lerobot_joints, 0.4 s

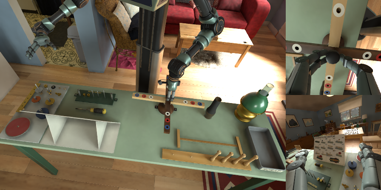R joints -4 41 63 139 -71 -13, 487 -375 318, 60 79 -7, 78 -61 -17, 126, tips 0 -75 146, 12 74 147, -12 74 147. L joints -41 27 116 21 -73 42, 197 334 132, 0 0 -100, -87 -49 0, 26, tips 0 22 145, 12 -22 146, -12 -21 146. Torso joints 931. Base. Camera 858 525 916, -56 -32 -76, -55 84 5
{"right_j1.pos": -3.6, "right_j2.pos": 41.4, "right_j3.pos": 63.4, "right_j4.pos": 139.4, "right_j5.pos": -71.5, "right_j6.pos": -13.2, "right_grip.pos": 100, "right_thumb_x.pos": 0.0, "right_thumb_y.pos": -74.9, "right_thumb_z.pos": 145.6, "right_index_x.pos": 11.5, "right_index_y.pos": 73.7, "right_index_z.pos": 146.7, "right_middle_x.pos": -11.5, "right_middle_y.pos": 73.7, "right_middle_z.pos": 146.7, "left_j1.pos": -40.7, "left_j2.pos": 27.2, "left_j3.pos": 116.1, "left_j4.pos": 21.0, "left_j5.pos": -73.2, "left_j6.pos": 41.7, "left_grip.pos": 21, "left_thumb_x.pos": 0.0, "left_thumb_y.pos": 22.1, "left_thumb_z.pos": 144.8, "left_index_x.pos": 11.5, "left_index_y.pos": -22.0, "left_index_z.pos": 146.3, "left_middle_x.pos": -11.5, "left_middle_y.pos": -21.0, "left_middle_z.pos": 146.3, "t1.pos": 930.6, "forward.pos": 0.0, "left.pos": 0.0, "turn_left.pos": 0.0}

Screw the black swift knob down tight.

{"right_j1.pos": -3.5, "right_j2.pos": 41.4, "right_j3.pos": 63.3, "right_j4.pos": 139.4, "right_j5.pos": -71.5, "right_j6.pos": -13.2, "right_grip.pos": 100, "right_thumb_x.pos": 0.0, "right_thumb_y.pos": -74.9, "right_thumb_z.pos": 145.6, "right_index_x.pos": 11.5, "right_index_y.pos": 73.6, "right_index_z.pos": 146.8, "right_middle_x.pos": -11.5, "right_middle_y.pos": 73.6, "right_middle_z.pos": 146.8, "left_j1.pos": -40.7, "left_j2.pos": 27.3, "left_j3.pos": 116.1, "left_j4.pos": 21.1, "left_j5.pos": -73.3, "left_j6.pos": -12.0, "left_grip.pos": 9, "left_thumb_x.pos": 0.0, "left_thumb_y.pos": 5.1, "left_thumb_z.pos": 138.8, "left_index_x.pos": 11.5, "left_index_y.pos": -7.3, "left_index_z.pos": 141.6, "left_middle_x.pos": -11.5, "left_middle_y.pos": -8.1, "left_middle_z.pos": 142.3, "t1.pos": 930.7, "forward.pos": 0.1, "left.pos": 0.0, "turn_left.pos": 0.0}
